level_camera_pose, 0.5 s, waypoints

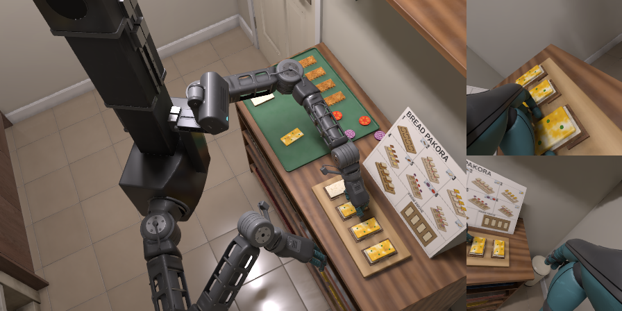R 4 1270 449, 0 100 0, 98 0 -21, 96, tips 15 -12 123, 21 106 124, 4 106 125, -13 107 122. L 204 1569 727, 0 100 2, -38 -2 92, 37, tips 15 -11 112, 15 -82 113, 6 -44 74, -10 -40 65. Base. Camera 2404, -12 84 53, 99 14 0
R501817362500600500598500479096t500500500i500500500m500500500r500500500 L551892432500600502462498592037t500500500i500500500m500500500r500500500 B500500500

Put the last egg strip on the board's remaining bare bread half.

L544882447500600502462498592037t500501501i500500501
